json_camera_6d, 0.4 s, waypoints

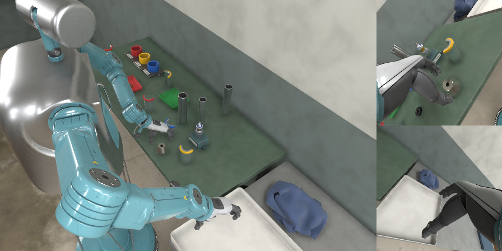R 83 284 898, -2 70 72, 93 -24 26, 96, tips 15 -12 123, 21 106 124, 4 106 125. L -128 73 1392, -2 70 72, -96 19 -21, 69, tips 15 -4 124, 23 -88 125, 6 -89 125. Base. Camera 1974, 2 -70 -72
{"right": {"position": [0.083, 0.284, 0.898], "rotation": [-0.354, -0.675, 0.647, 0.935, -0.241, 0.261], "gripper": 0.096, "thumb": [0.015, -0.012, 0.123], "index": [0.021, 0.106, 0.124], "middle": [0.004, 0.106, 0.125]}, "left": {"position": [-0.128, 0.073, 1.392], "rotation": [0.277, 0.693, -0.665, -0.961, 0.186, -0.205], "gripper": 0.069, "thumb": [0.015, -0.004, 0.124], "index": [0.023, -0.088, 0.125], "middle": [0.006, -0.089, 0.125]}, "base": [0.000, 0.000, 0.000]}

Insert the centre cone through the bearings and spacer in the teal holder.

{"right": {"position": [0.083, 0.284, 0.898], "rotation": [-0.355, -0.675, 0.647, 0.935, -0.241, 0.261], "gripper": 0.096, "thumb": [0.015, -0.012, 0.123], "index": [0.021, 0.106, 0.124], "middle": [0.004, 0.106, 0.125]}, "left": {"position": [-0.126, 0.113, 1.434], "rotation": [0.276, 0.693, -0.666, -0.961, 0.186, -0.204], "gripper": 0.069, "thumb": [0.015, -0.004, 0.124], "index": [0.023, -0.089, 0.125], "middle": [0.006, -0.088, 0.125]}, "base": [0.000, 0.000, 0.000]}
